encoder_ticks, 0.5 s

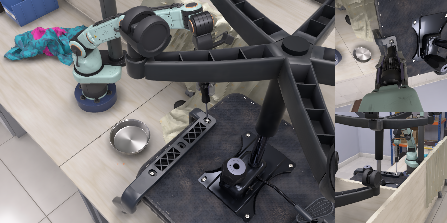R joints -60 45 -10 26 36 102 58, 296 396 1140, 9 13 -99, 63 76 16, 29. Camera 910 288 1828, -61 1 -79, 1 100 0
1370,2562,1939,2349,2461,3205,2707,29

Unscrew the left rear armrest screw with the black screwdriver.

1365,2574,1920,2328,2488,3220,3477,20
